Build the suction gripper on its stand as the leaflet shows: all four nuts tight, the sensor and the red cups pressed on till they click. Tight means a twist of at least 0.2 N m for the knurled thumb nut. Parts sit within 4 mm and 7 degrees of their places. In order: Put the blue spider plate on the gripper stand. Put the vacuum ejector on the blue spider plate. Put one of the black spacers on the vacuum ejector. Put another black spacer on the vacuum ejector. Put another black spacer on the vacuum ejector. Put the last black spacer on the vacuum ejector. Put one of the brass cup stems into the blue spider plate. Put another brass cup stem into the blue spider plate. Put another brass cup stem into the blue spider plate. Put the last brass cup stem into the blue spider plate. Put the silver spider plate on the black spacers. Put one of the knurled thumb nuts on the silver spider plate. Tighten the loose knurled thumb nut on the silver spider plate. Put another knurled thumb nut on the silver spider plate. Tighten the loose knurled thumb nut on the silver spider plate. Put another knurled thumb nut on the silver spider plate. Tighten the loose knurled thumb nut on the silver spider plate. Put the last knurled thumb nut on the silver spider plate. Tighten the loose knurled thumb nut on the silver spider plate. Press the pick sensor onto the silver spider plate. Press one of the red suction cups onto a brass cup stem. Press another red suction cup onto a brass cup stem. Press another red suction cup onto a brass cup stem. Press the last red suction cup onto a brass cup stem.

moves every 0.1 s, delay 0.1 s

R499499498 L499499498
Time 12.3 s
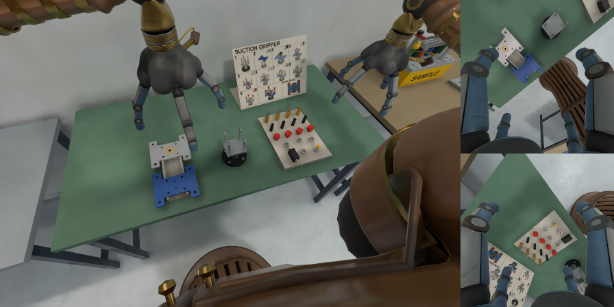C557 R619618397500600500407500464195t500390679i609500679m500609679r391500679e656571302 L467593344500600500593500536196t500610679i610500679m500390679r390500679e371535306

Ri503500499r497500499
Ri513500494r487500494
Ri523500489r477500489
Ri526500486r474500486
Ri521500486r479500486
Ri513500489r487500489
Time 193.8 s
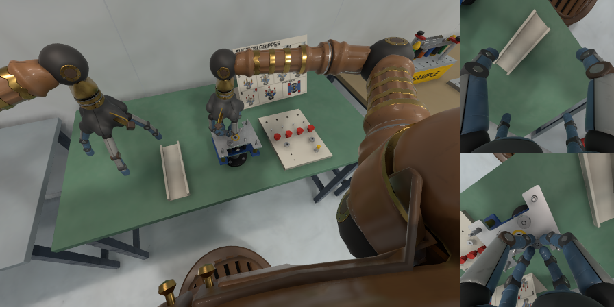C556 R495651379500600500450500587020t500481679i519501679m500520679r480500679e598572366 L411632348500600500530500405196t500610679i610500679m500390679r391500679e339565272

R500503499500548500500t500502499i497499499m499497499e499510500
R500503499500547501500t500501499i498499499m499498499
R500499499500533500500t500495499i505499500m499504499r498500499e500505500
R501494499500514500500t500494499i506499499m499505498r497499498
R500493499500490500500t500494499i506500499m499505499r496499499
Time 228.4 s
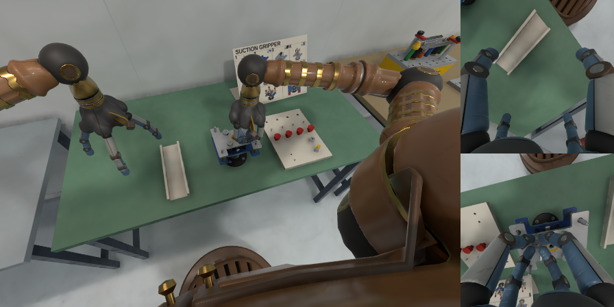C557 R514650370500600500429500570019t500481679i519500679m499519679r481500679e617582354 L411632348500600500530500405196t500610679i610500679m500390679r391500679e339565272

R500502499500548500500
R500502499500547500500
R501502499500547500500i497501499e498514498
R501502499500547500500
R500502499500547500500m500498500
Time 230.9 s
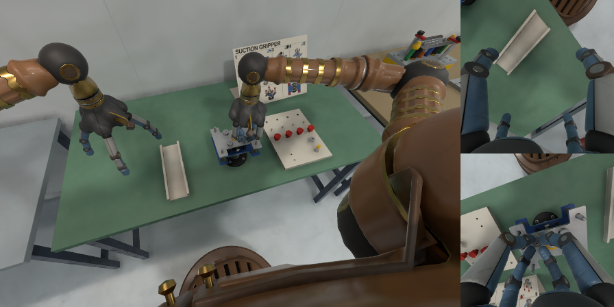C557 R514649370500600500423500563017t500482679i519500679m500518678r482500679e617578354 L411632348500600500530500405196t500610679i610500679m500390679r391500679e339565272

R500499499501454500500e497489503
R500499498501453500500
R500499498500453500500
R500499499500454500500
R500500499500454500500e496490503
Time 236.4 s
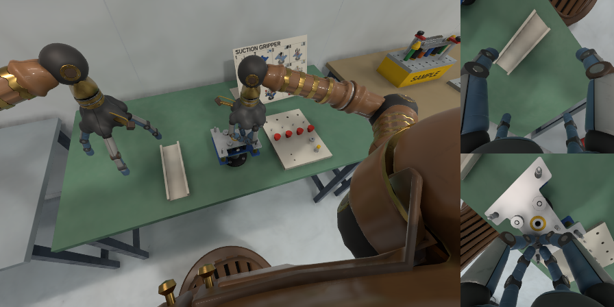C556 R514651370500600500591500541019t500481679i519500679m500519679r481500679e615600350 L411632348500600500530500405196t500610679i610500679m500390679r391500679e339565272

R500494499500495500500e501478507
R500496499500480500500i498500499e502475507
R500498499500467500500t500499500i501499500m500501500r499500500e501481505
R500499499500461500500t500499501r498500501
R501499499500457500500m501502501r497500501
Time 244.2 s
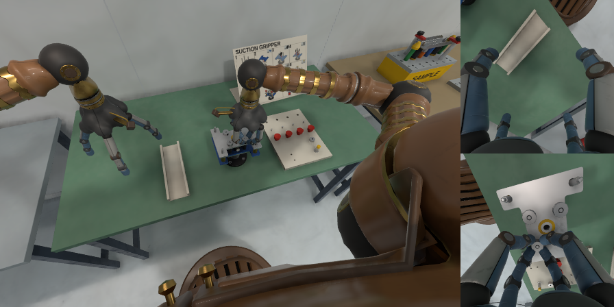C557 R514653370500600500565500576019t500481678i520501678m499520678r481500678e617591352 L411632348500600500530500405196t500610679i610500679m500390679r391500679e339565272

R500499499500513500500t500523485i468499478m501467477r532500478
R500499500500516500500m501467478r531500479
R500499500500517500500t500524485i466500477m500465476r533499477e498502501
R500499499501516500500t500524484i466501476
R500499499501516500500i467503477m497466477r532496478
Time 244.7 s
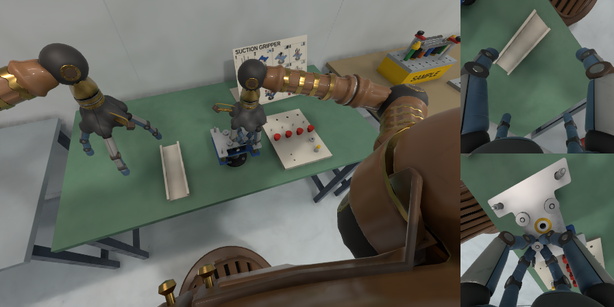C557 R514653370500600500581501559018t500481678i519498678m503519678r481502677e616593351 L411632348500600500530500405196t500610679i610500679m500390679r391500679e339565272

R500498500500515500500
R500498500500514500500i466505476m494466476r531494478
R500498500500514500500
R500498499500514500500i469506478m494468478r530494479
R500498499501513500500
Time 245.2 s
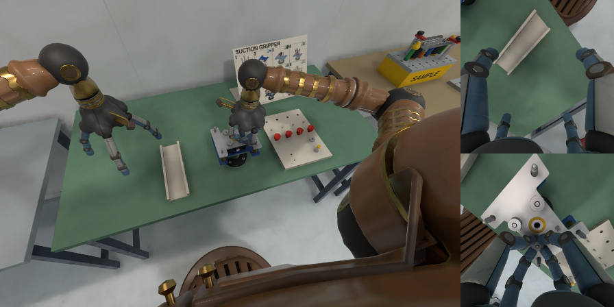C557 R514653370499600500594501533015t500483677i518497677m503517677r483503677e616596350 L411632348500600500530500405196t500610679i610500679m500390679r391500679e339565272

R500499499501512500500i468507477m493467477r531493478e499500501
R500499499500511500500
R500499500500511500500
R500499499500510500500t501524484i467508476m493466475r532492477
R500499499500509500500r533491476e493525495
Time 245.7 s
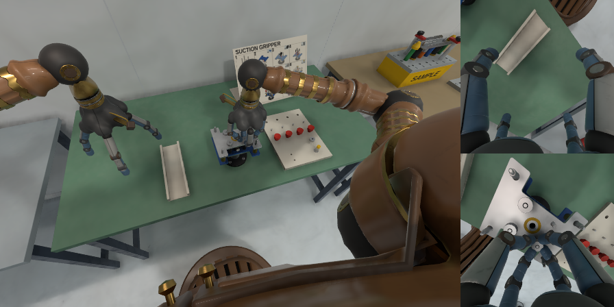C557 R514653370500600500599500511017t500482678i519498677m503519678r482503677e616597350 L411632348500600500530500405196t500610679i610500679m500390679r391500679e339565272

R499498500501508500500t501525484i466508475m492465474e483550489
R499498500501508500500r534491476e475563484
R500499499500507499500r534491475e476552485
R501499499500504499500
hold
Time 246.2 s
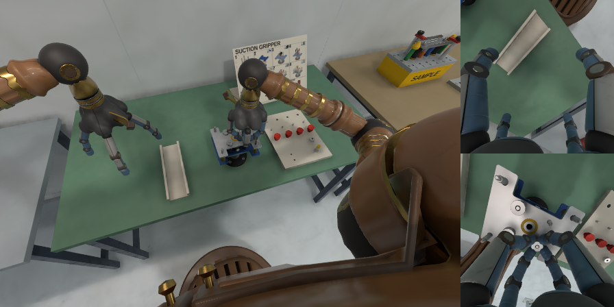C557 R514653370499600500600501497018t500481678i519498677m502519678r481501677e608620343 L411632348500600500530500405196t500610679i610500679m500390679r391500679e339565272

Rt501526483i466509476
hold
R500499499
Rt501521487i472504481m496471480r529495481
Rt500508496i489503494m497488494r512497494
Rt500499500i500501500m499500500r500499500
Rt500499500i501501500m500501500r499500500
Rt500499500i501501500m500501500r499499500
Rt500498499i501501499m499502499r498499499
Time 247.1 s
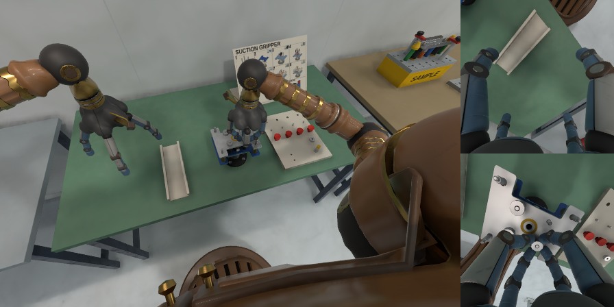C557 R514653370500600500600500496022t500479679i521498678m502521679r479502678e607621343 L411632348500600500530500405196t500610679i610500679m500390679r391500679e339565272

Ri502500499
hold
Ri501500500
Rm500501501r499500501
Rt500499501i501501501m499502501r499499501
Rt500498501i502501501r498499501
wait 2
Rm499501500
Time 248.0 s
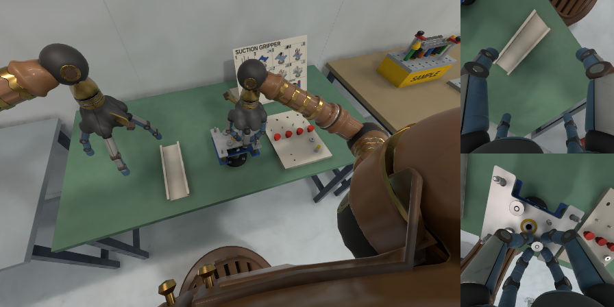C557 R514653370500600500600500496030t500475679i525499678m500525679r475500678e607622343 L411632348500600500530500405196t500610679i610500679m500390679r391500679e339565272

hold
R501500499
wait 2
R501490499t500498500i502501500m500502500r498500500
R501486500
R500491499
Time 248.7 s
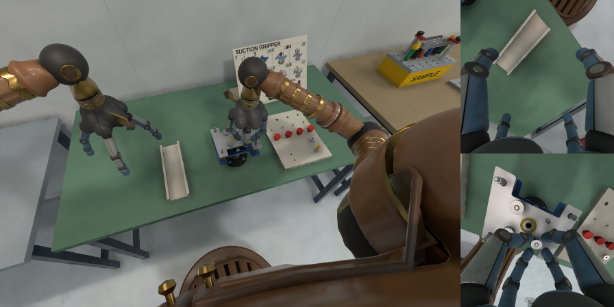C557 R515651370500600500600500496032t500474679i525500678m500526678r474500678e607621343 L411632348500600500530500405196t500610679i610500679m500390679r391500679e339566272

hold
R500499499500499501500
hold
R501500499500500500500
R500500499
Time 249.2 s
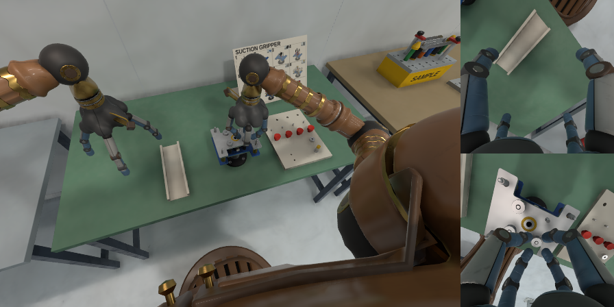C557 R515650370499600500600501497034t500473679i526500678m500527679r473500678e607620344 L411632348500600500530500405196t500610679i610500679m500390679r391500679e339565272

hold
hold
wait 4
R500499499500494500500e505487506
R500498499500488500500e511474510
R501498499500485500500e512467511
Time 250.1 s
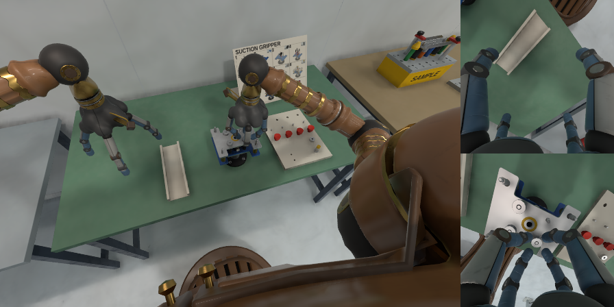C557 R514650370500600500600500500034t500473679i526500678m500527679r473500678e608618345 L411632348500600500530500405196t500610679i610500679m500390679r391500679e339565272

R501498499500484500500e511467510
R500496499500483500500e511468509
R500494499500483500500e509466509
R500493499500483501500e508465508
R500492498500483501500e507467507
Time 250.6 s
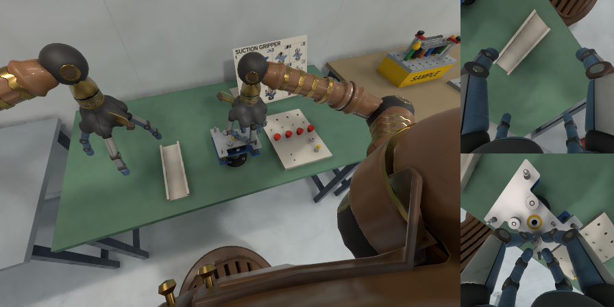C557 R514648370501600500595499531034t500473679i526500678m500527679r473500678e614599350 L411632348500600500530500405196t500610679i610500679m500390679r391500679e339565272

R501491499500483500500e503475506
R501492499499483500500
R500492499499483500500
R500492499500484500500
R500493499500486500500
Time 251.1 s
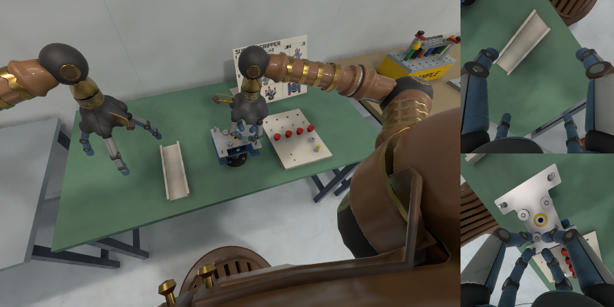C557 R515644370500600500580500560034t500473679i526500678m500527679r473500678e616588353 L411632348500600500530500405196t500610679i610500679m500390679r391500679e339565272

R500494499500489500500
hold
hold
R500499499500500500500
hold
Re500497501
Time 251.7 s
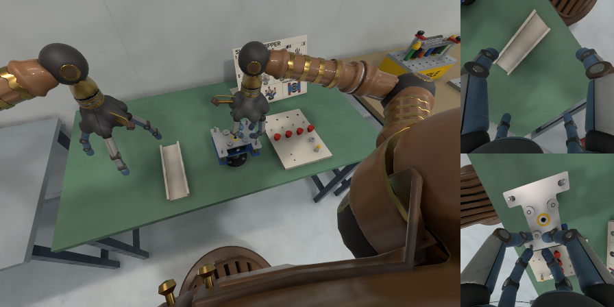C557 R515642370500600500569500573034t500473679i526500678m500527679r473500678e616586353 L411632348500600500530500405196t500610679i610500679m500390679r391500679e339565272

Re501484503
Re502474504
Re502469504
Re502470503
Re499470503
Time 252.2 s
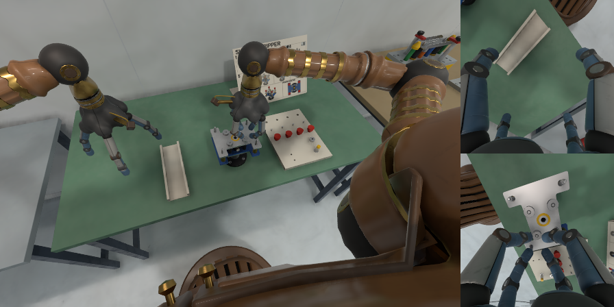C557 R515642370501600500569499572034t500473679i526500678m500527679r473500678e617576354 L411632348500600500530500405196t500610679i610500679m500390679r391500679e339565272

R500499499e499468503
Re498468502
Re496470502
Re496470501
Re494470501
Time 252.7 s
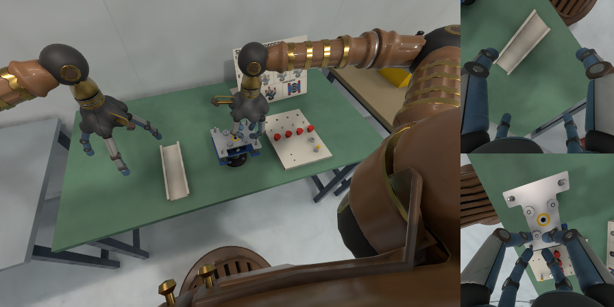C557 R515643370501600500569499572034t500473679i526500678m500527679r473500678e616558355 L411632348500600500530500405196t500610679i610500679m500390679r391500679e339566272

Re494470500
Re492470500
Re492474500
Re495484500
hold
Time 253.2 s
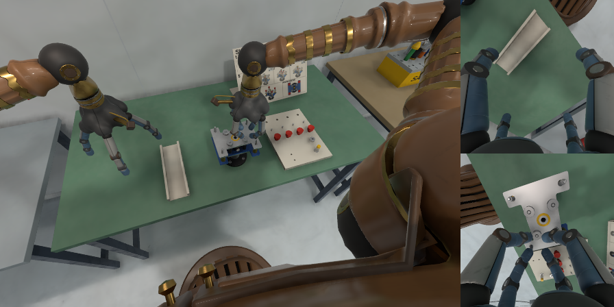C557 R515642370501600500569499572034t500473679i526500678m500527679r473500678e613541355 L411632348500600500530500405196t500610679i610500679m500390679r391500679e339565272

hold
hold
hold
R508496501500499501500
R517493503500497501500
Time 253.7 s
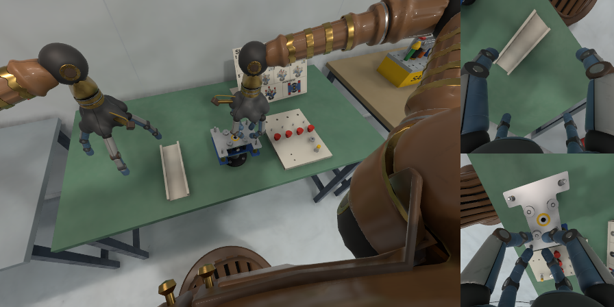C557 R515642370500600500569500572034t500473679i526500678m500527679r473500678e613539355 L411632348500600500530500405196t500610679i610500679m500390679r391500679e339565272

R522497504500485500500e517499488
R523502505500471500500e515503489
R527506507500464500500e518506487
R531509508500463500500
R533510509501463499500
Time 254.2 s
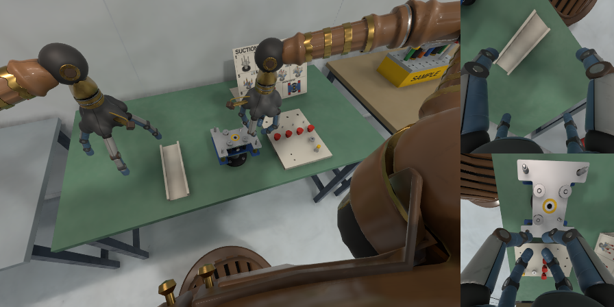C557 R526642374499600500537501593034t500473679i526500678m500527679r473500678e623540347 L411632348500600500530500405196t500610679i610500679m500390679r391500679e339565272

R535511509501464499500e520507483
R536511509500464500500e519507482
R536511509500464500500e517509483
R535511509501465499500e517507483
R535511509501465499500e515507484
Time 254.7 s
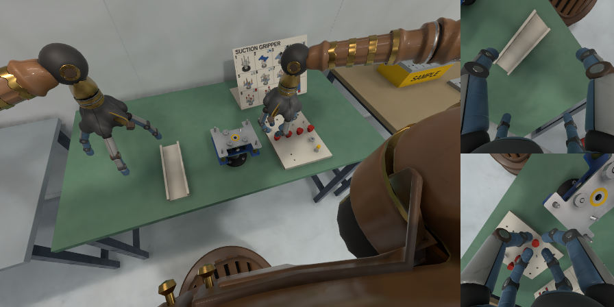C557 R546648379499600499468500595034t500473679i526500678m500527679r473500678e635544336 L411632348500600500530500405196t500610679i610500679m500390679r391500679e339565272

R535511509501464499500e514506484
R535511509501464500500e513506484
R535512508500465499500e511505486
R535511509500465499500e509505488
R534511509501464499500e509507488
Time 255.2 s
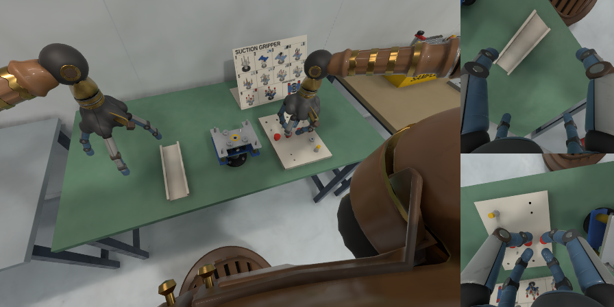C557 R566655385499600500415499553034t500473679i526500678m500527679r473500678e644548326 L411632348500600500530500405196t500610679i610500679m500390679r391500679e338565272

R535511509501464500500e508507489
R535511509501465500500
R534511508501464499500
R533512507501463499500
R529513507501467499500e502508497
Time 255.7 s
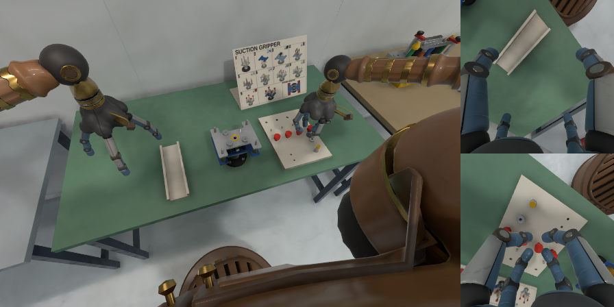C557 R585663391499600500401499486034t500473679i526500678m500527679r473500678e649552318 L410632348500600500530500405196t500610679i610500679m500390679r391500679e338566272

R524516506501473499500e502508498
R516517504501483500500e501511500
R510517502500493500500
R504512500
hold
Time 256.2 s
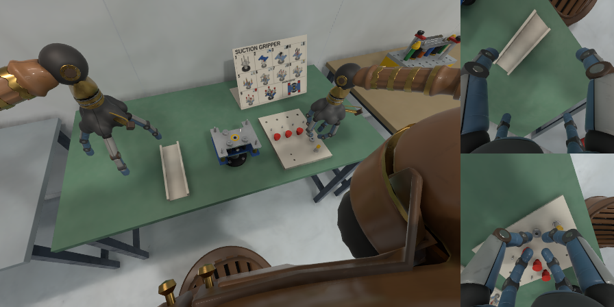C557 R597672394499600499415499447034t500473679i526500678m500527679r473500678e651557315 L410632348500600500530500405196t500610679i610500679m500390679r391500679e338565272

R499499498501501499500
hold
R499499499
R500505500
R500515499
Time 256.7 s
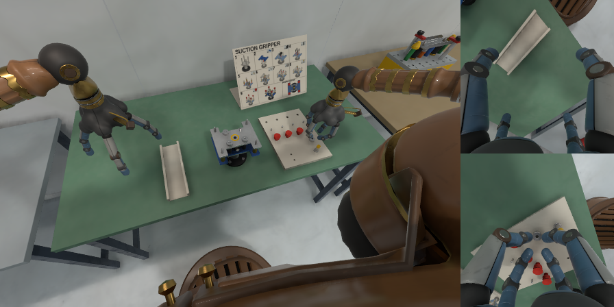C557 R597673394500600500415500447034t500473679i526500678m500527679r473500678e651558316 L410632348500600500530500405196t500610679i610500679m500390679r391500679e338565272

R500521499
R500520499i501500500
R500514498t500504500i497500500m500496500r504500500
R499507498
R499502499t500504500m500496500r504500500
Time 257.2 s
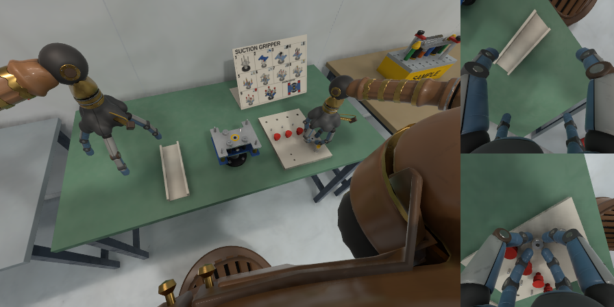C557 R597683394500600500415499447033t500474679i526500678m500526679r474500679e650565317 L410632348500600500530500405196t500610679i610500679m500390679r391500679e338565272

Rt500504500i496500500m500496500r504500500
Rt500501500i499500500m500499500r500499500
Rt500506497i492500496m500490495r509500495
R500493498t500511493i483500491m500482490r518500490e500494501
R500482498t500514492i480500489m500478488r521500488e500486500
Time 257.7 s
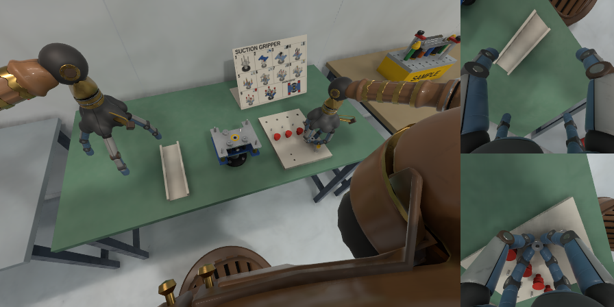C557 R597684394500600500415500447022t500479678i522500678m500521678r479500678e650566317 L410632348500600500530500405196t500610679i610500679m500390679r391500679e338565272

R497470499t500515492i479500488m500478487r522500488
R494460498t500516491i477500486m500476485r523500486
R487457497500497500500
R477458496500492500500i478500487m500477486r522500487e495475505
R467464495500487500500t500515491e490477513
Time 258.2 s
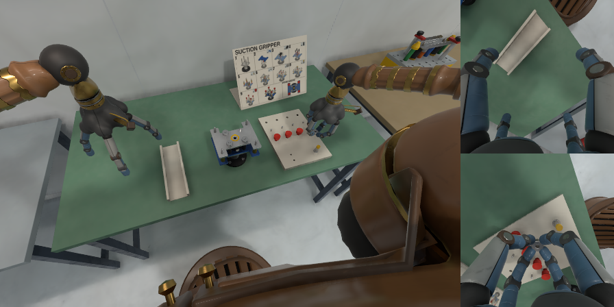C557 R595668394500600501416500446019t500481677i520500677m500519677r481500677e651555315 L410632348500600500530500405196t500610679i610500679m500390679r391500679e338566272

R459472495500483500500t500515492i479501488m499478487r521500488e486484520
R455479494499481500500e485490523
R453483493499481500500e483493525
R452485493500482500500t500514492i480500489m500479488r520499488e482496526
R452485493500482500500e481498527
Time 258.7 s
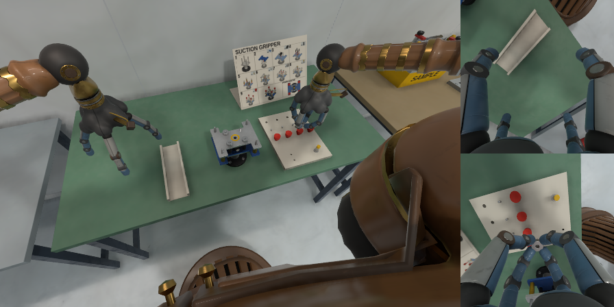C557 R573653391500600500437501422019t500481678i520500677m500519677r481500677e644545324 L410632348500600500530500405196t500610679i610500679m500390679r391500679e339565272

R453485493500481501500t500513493i482500490m500481489r519500489e479497527
R452486493500482501500t500512493r518500490e475496529
R452485493500482500500i483500490m500482490e474496529
R452485493500482500500r517500490e472497529
R452485493499482500500e471498529
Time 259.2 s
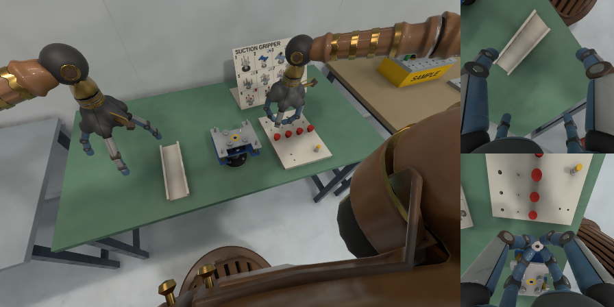C557 R546645388500600501468501405019t500481678i520500677m500520677r481500677e633542338 L411632348500600500530500405196t500610679i610500679m500390679r391500679e339565272

R452485492499482500500e469500529
R452487493500481501500e468500527
R452490493500480501500e465500527
R458500494500483500500e468505525
R467514495500488500500e472514522
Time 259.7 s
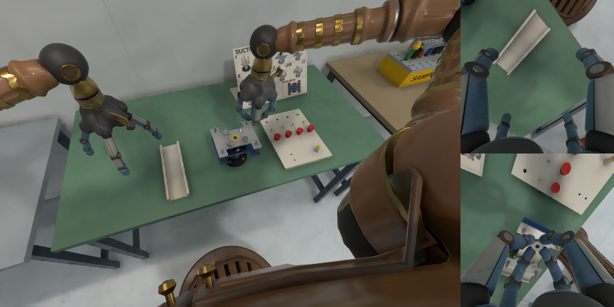C557 R520639384500600500504500400019t500481678i520500677m500520677r481500677e616540353 L411632348500600500530500405196t500610679i610500679m500390679r391500679e339565272

R480522496500494501500e482518515
R492521498
R499513499
R500505498
hold
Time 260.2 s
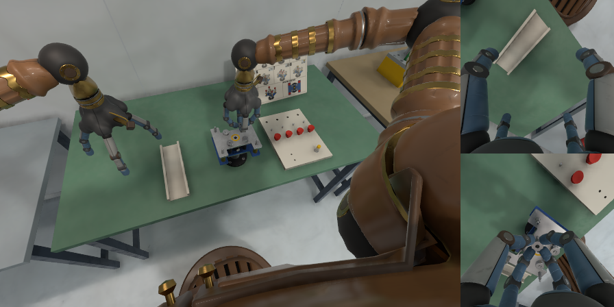C557 R510648383500600500515500401019t500481678i520500677m500520677r481500677e607547360 L411632347500600500530500405196t500610679i610500679m500390679r391500679e339565272

hold
hold
R500499499500499500500
R500500500
R500501500
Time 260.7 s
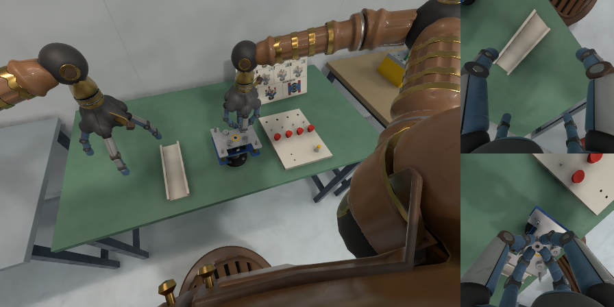C557 R510648383500600500516500401019t500481678i520500677m500520677r481500677e607547360 L411632348500600500530500405196t500610679i610500679m500390679r391500679e339565272

R500502499
R500503498
R500504499
R500504499
R500504499m499483490r517499490
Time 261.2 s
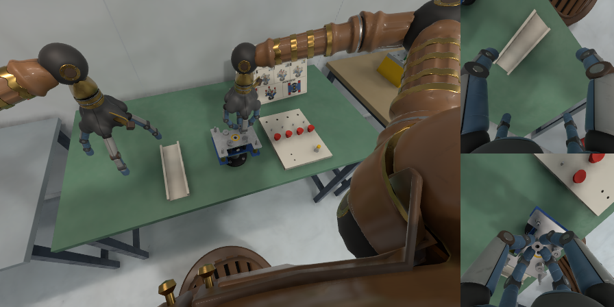C557 R510650383500600500516500401019t500481678i520500677m500520677r481500677e607549360 L411632348500600500530500405196t500610679i610500679m500390679r391500679e339565272

R500504499
R500504499
hold
R500500499
hold
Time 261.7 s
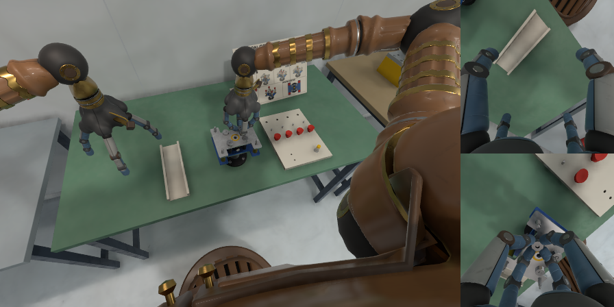C557 R510652384500600500516500401019t500481677i520500677m500520678r481500677e607550361 L411632348500600500530500405196t500610679i610500679m500390679r391500679e339565272

hold
Rt500509495i487500493m500487493r513499493
Rt500503498i496500498m500496498r504500498
Rt500499500i501500500m500501500r499500500
Rt500499500i501500500m500501500r499500500
Rt500498500i501500500m500501500r498500500
Rt500498500i502500500m500502500r498500500
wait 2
Rt500498500m500501500r498500500
R500496498i501500501m500502501r498500501
R500492498t500502501i499500501m500498501r501500501
R500489499i497500501m500496501r503500501
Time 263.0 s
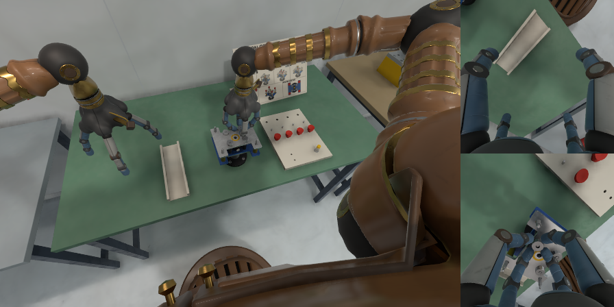C557 R510652383500600500516500401029t500476678i524500678m500524678r476500678e607550360 L411632347500600500530500405196t500610679i610500679m500390679r391500679e339565272

R501490499500496500500t500504501m500495500r504500501e498493500
R501494499500479499500t500501500m500498499r501500500e498495501
R500497499501462499500t500507497i491500496m500490495r510500495e497501502
R499499500500455500500t500502500i497500500m500498500r502500500
R500499500500455500500t500505498i493500497m500493497r508500497e497504502
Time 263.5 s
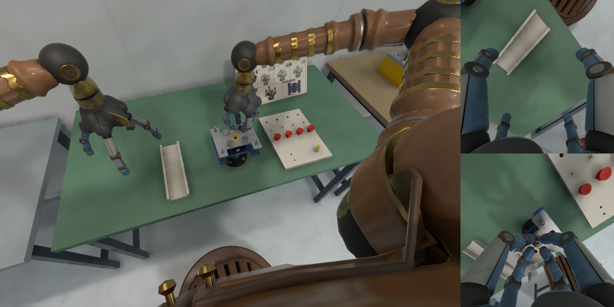C557 R510648383500600500546500411018t500481678i519500678m500518678r481500678e607547360 L411632348500600500530500405196t500610679i610500679m500390679r391500679e339565272

R501500499500462500500t500509495i488500493m500487493r513500493
R500499498500480500500t500498501i502500501m500503501r498500501
R500501499i506500504m500507504
R500505499500500500500
R500508499500507500500
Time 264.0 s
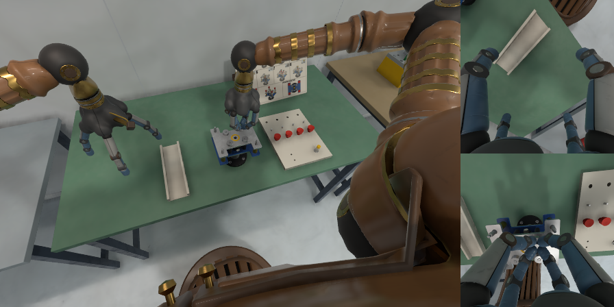C557 R510648384500600500584500446013t500483678i516500677m500516677r485500677e607549360 L411632348500600500530500405196t500610679i610500679m500390679r391500679e339565272

R500505499501526500500r498500501e498503502
R500505499501541500500r497500502e497501502
R500505499500546500500m499502501r496500502e497502502
R500504499500548501500i501500500r496499503e499503501
R500504499500548500500r495499503e498503502
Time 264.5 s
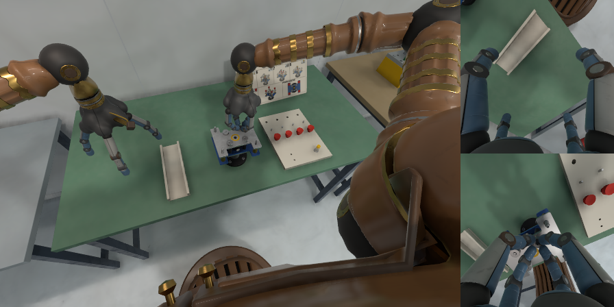C556 R510649384500600500546500411016t500481679i518500679m501517678r484500677e607549361 L411632348500600500530500405196t500610679i610500679m500390679r391500679e339565272

R500504499500547500500m498503501r494499503e498502502
R500504499500547500500i501501501m498503502r494499504e498503502
R500504499500547500500m497503502r493499504e498504502
R500504499500547500500i501501501r492499504e498504502
R501504499500548500500r491499505e497503502
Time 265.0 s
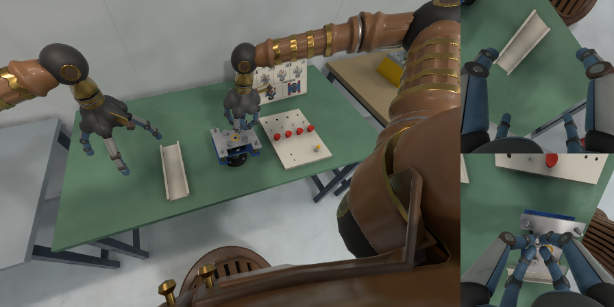C556 R510649384500600500459500409019t500481679i519499679m500520679r485500677e607549361 L411632348500600500530500405196t500610679i610500679m500390679r391500679e339565272

R501504499500548500500m500499500r491499505e497503502
R500503499500547500500m501499499r498500501e497502502
R500503499500547500500i501502501r504501498
R500503499500547500500m502498499r505501497e498503502
R500503499500547501500
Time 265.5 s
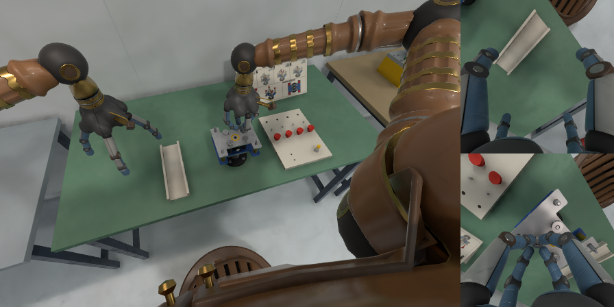C556 R510649384500600500403501475019t500481679i519499678m499520679r477500681e607548361 L411632348500600500530500405196t500610679i610500679m500390679r391500679e339565272

R500503499500547501500e499502501
R500503499500548500500i501503501
R499503499500548500500r502500499e497500502
R499503499501547500500m501497499
R500503499501547500500
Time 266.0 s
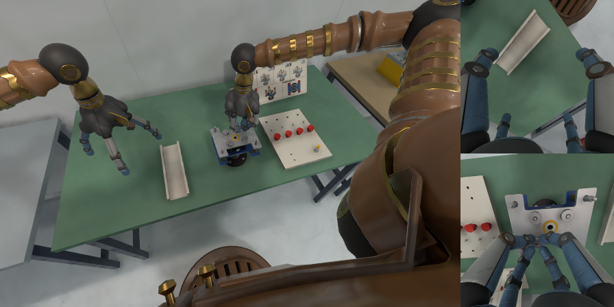C556 R510650384500600500420500560019t500481679i519499678m500520679r480500679e606548361 L411632348500600500530500405196t500610679i610500679m500390679r391500679e339565272

R500503499500547501500t500501500i502504502m502497499e499503501
R500503499500547501500r503500499
R500503499500548500500e497501502
R499502499500548500500
R499502499501547500500i498500499e497501502
